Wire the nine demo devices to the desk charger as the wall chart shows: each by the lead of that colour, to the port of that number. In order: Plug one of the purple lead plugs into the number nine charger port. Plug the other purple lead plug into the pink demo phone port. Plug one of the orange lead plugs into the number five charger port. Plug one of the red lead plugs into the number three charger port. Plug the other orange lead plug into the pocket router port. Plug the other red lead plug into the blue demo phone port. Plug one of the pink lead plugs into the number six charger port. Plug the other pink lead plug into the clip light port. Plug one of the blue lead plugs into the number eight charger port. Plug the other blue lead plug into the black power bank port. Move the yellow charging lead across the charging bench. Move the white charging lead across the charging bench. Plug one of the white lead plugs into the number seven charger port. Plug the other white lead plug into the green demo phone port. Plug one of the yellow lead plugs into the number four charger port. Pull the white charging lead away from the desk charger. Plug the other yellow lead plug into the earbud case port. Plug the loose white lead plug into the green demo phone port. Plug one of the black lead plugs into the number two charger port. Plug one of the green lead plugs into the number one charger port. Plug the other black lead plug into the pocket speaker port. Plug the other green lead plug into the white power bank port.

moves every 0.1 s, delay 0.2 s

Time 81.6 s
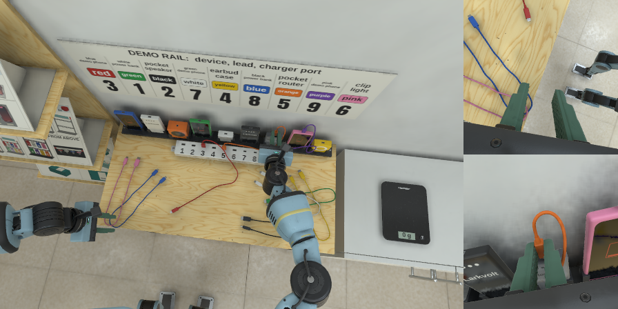C573 R539753345512540591599500487010e547706224 L404749265542591501503500400030e314675237

R500511500
R500512500
R500513500
R500514500
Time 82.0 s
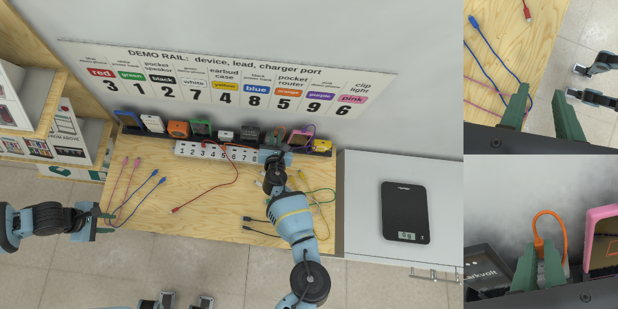C573 R539754345512540591599500487010e547706224 L404749265542591501503500400030e314675237

hold
R500515500
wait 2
R501505501498500500500
R500506500497500500500
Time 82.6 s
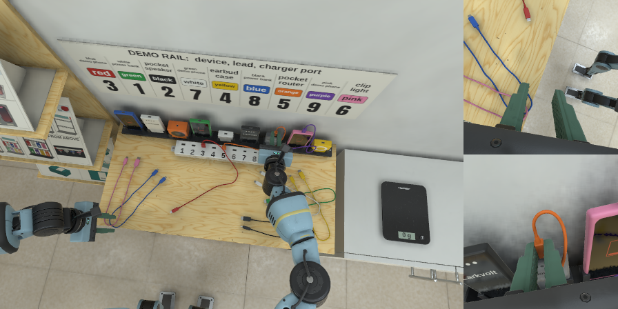C573 R539754345512539591599500487010e547707224 L404749265542591501503500400030e314675237

R500504500
R500502500
R500501500
hold
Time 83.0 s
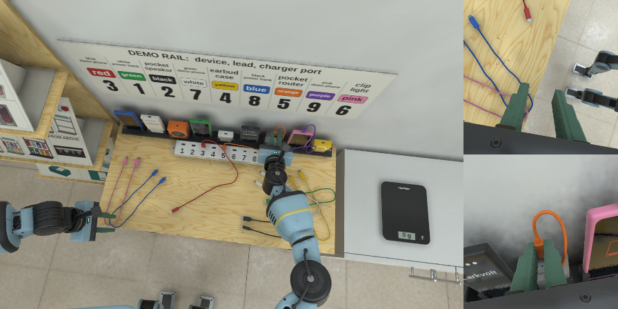C573 R539754345512541591599500487010e548706224 L405749265542591501503500400030e314675237

hold
R500501500499500500512
hold
hold
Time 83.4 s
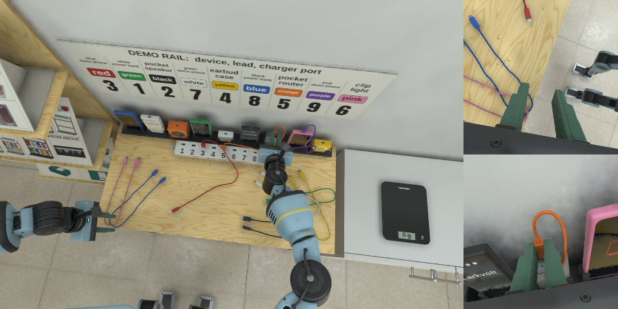C573 R539754345512541590599500487012e547705224 L405749265542591501503500400030e314675237

hold
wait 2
R498496487
R496492472
R493490458496502503500
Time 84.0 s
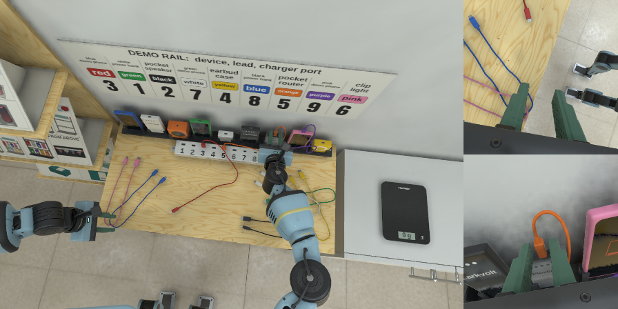C573 R538754345512542590599500487022e549704223 L405749266542591501503500400030e314675237

R487491449491505507500
R478495446485509511500
R470500447480511513506
R463504451477512515500
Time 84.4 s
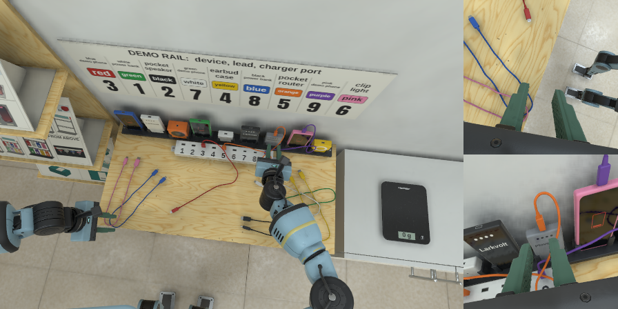C573 R535750328513548587599504483022e558699214 L405749265542591501503500400030e314675237

R458507456477513515500
R451508464477512515500e484489519
R446509471477512515500e478492525
R442509477477513515500e471496530
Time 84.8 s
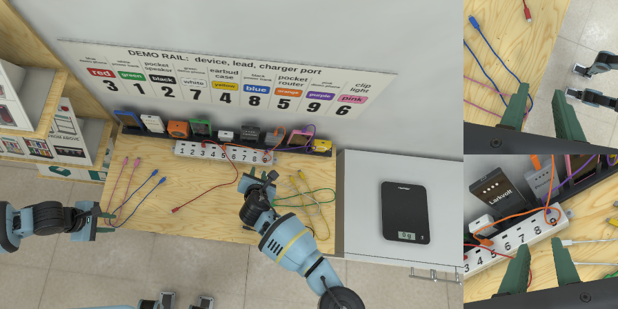C573 R519751307513574566591517463028e559692212 L405749265542591501503500400030e314675237

R440510482477512515500e468502530
R439510484477512515500e466507529
R440509484478512515500e466509526
R440509484478512515500e466512523
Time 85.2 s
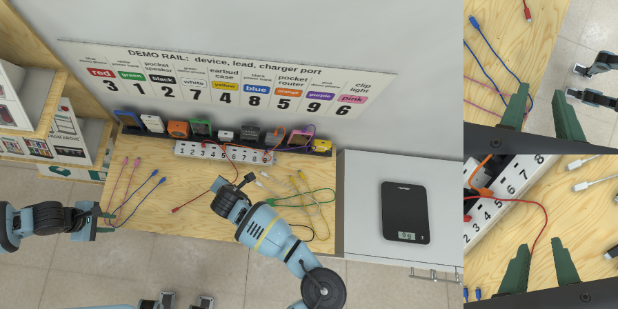C573 R491756296500595531576520438028e544691227 L405749265542591501503500400030e314675237

R439508484478512515500e465515521
R441512484478512515500e466521517
R446517486479512515500e468526513
R460525489483510512500
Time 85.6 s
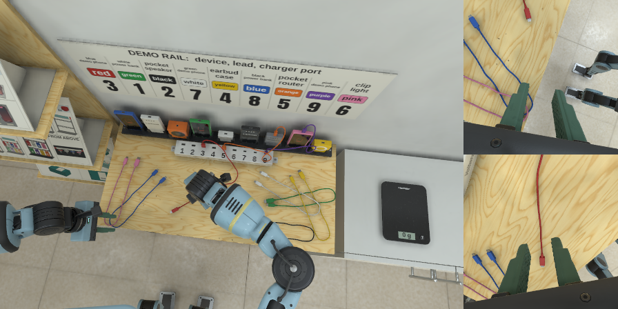C573 R468760290483599504561513422028e533696235 L405749265542591501503500400030e314675237

R475531492487507509500
R488528496493504505500
R496522498
R500512499
